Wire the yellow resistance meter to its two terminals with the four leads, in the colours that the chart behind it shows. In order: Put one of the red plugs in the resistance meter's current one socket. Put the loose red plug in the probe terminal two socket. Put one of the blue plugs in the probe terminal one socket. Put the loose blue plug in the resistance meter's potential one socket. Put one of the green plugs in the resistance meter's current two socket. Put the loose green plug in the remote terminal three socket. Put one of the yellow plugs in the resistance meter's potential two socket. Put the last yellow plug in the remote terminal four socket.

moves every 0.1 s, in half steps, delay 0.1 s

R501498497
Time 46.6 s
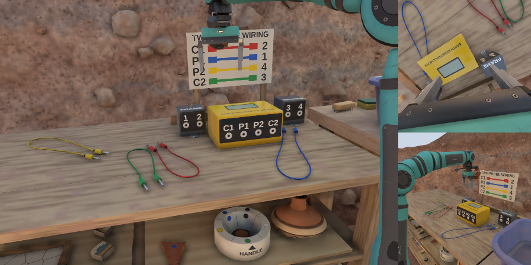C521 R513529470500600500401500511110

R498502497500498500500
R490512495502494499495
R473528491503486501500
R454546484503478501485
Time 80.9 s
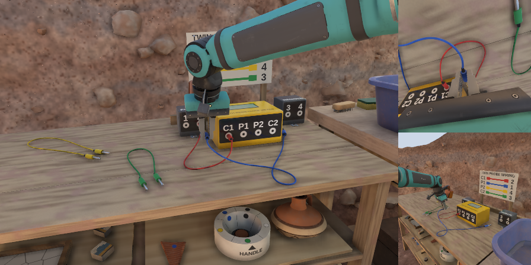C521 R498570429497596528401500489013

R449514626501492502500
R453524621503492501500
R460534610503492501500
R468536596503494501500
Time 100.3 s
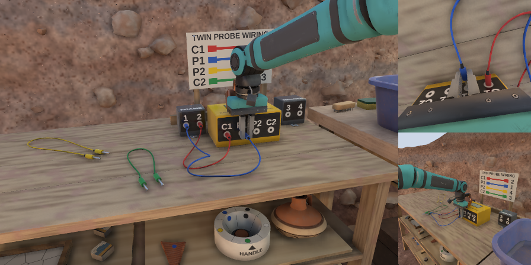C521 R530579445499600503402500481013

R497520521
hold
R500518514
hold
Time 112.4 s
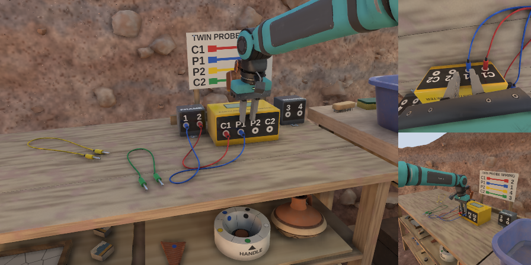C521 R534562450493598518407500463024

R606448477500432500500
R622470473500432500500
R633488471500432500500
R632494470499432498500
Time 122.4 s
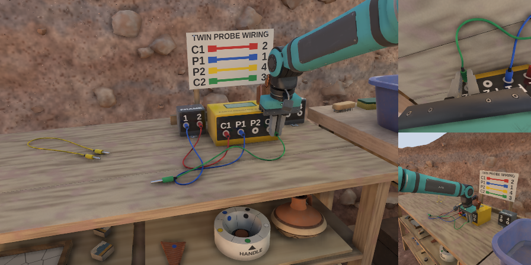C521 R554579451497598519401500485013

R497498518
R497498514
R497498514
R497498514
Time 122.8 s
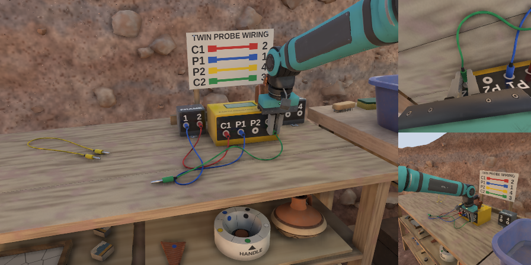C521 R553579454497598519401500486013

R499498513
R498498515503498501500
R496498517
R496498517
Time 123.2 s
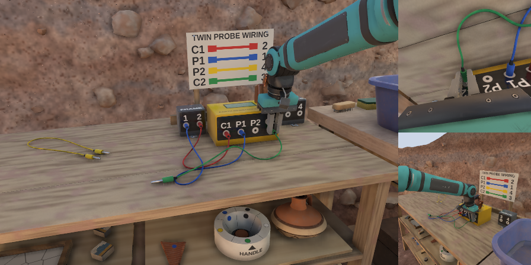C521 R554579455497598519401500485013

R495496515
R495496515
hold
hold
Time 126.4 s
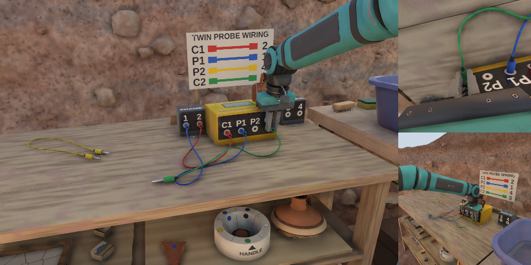C521 R554579461496598518402500478013

hold
hold
hold
R500496496503498501500
R501496494503494501500
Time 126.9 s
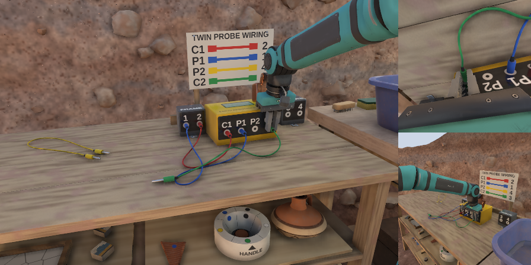C521 R554579461496598519402500478013

hold
R501494497
R497494511
R493494523
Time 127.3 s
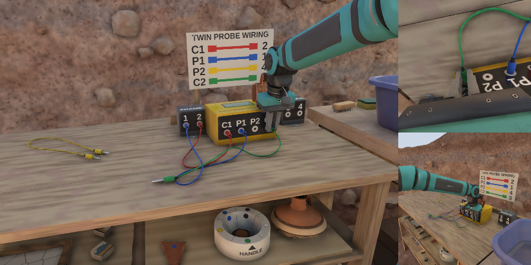C521 R554579461496598520403500476013

R493496526501498502500
R493496516
R494496506
R494496499
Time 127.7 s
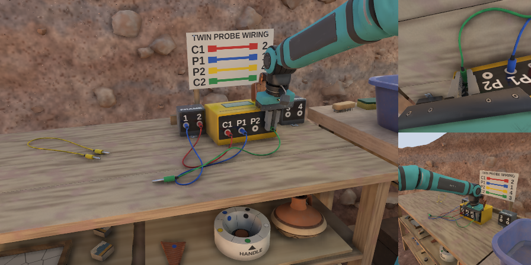C521 R554579464496598518403500475013

R496496498
hold
hold
hold
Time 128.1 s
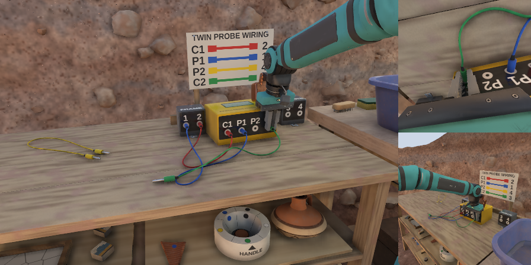C521 R554579464496598519403500475013

hold
R498496497
R500496496
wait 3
R498496497501500502510
hold
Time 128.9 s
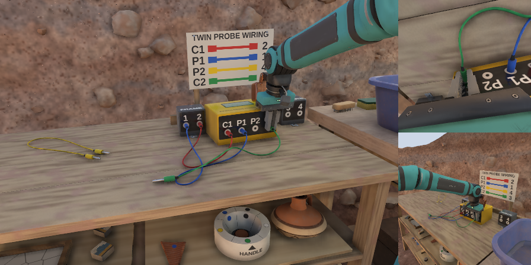C521 R554579464495598519403500475013

R499496498
hold
hold
hold
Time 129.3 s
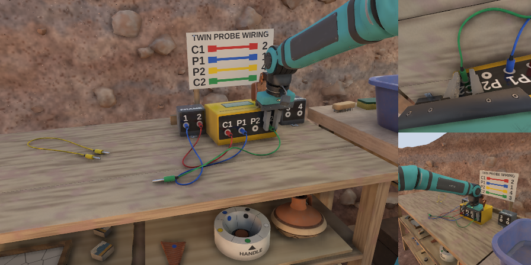C521 R554579463495598519403500475023

hold
R501490494
R503478493
R509454488500494500500
R518432484500488500500
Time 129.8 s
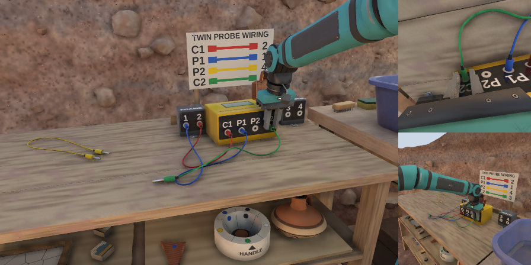C521 R554577463495598519403500475023

R532408480500480500500
R546396476500474500500
R566404470499468498500
R582420465499464498500
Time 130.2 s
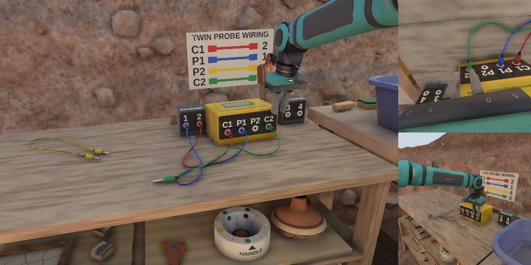C521 R562559459492598518408500460023

R584450457499464498500
R568472450497462499503
R526490444499462498500
R477496441498462497500
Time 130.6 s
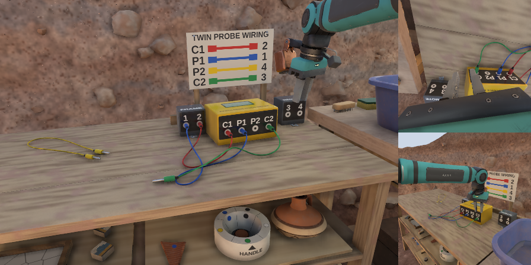C521 R574553451488598515420500440026

R424498439499462498500
R388498438499462498500
R368498436499462498500
R363498435499462498500
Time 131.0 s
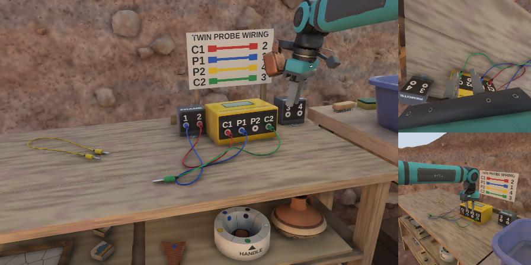C521 R557553440487598512436501423026

R363498435497464499500
R365498435498464501503
R363498435498462501500
R363498435498462501500
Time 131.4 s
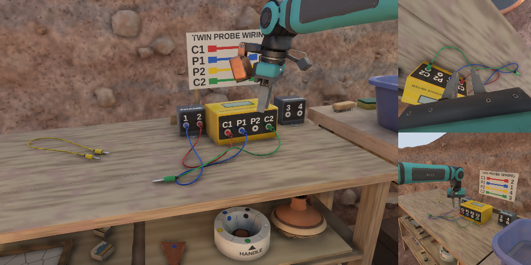C521 R536553431486599508453501412029

R363498435498462501500
R363498435498462501500
R363498435498462501500
R364500436498462501503
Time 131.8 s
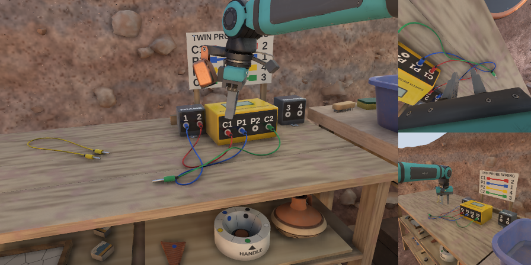C521 R512553419485599504475501403029

R370512439500462500500
R380528443500462500500
R394556448500462500500
R409578456498464501500
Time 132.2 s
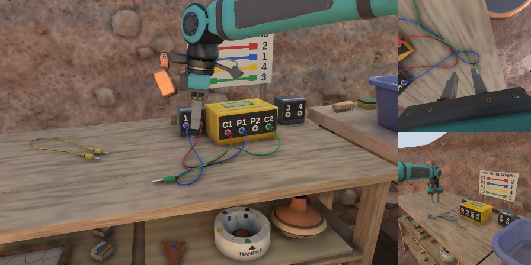C521 R487557408486599501502501400032

R428594465498466501500
R443594472498470501500
R462574481500478500500
R475550487500486500500
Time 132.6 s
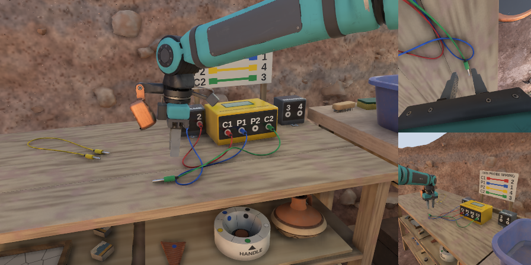C521 R477572403487599497519500402032

R490524492
hold
hold
hold
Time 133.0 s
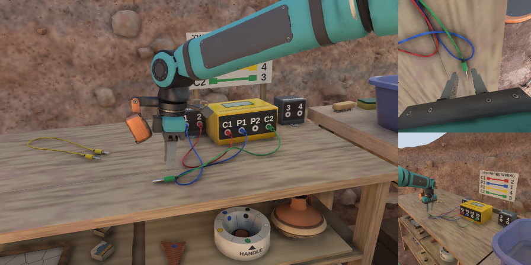C521 R474577402487599497523500403032

R499510498500500500497
R498524497500502500495
R498546497
R500556496501504502500
R501550497
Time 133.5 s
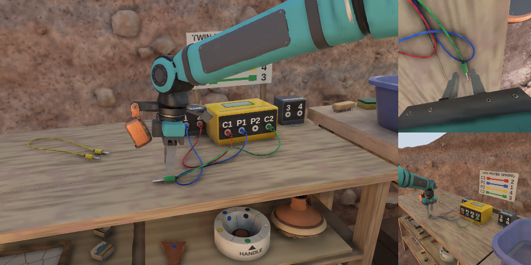C521 R474582402487599497523500403027

R501532497
R501514497
R501504497500500500473
hold
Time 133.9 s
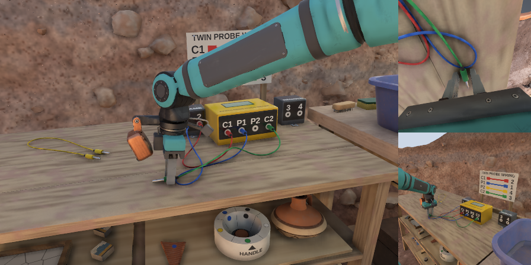C521 R474589402486599497522501402026

hold
hold
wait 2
R503488498
R506476499500502500500
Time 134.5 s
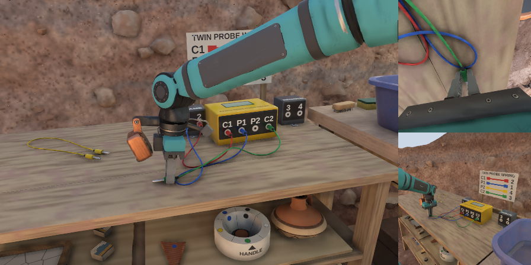C521 R474588402486599497522500402013

R515456502500506500500
R530438507500512500500
R557426512500520500500
R579422517500528500500
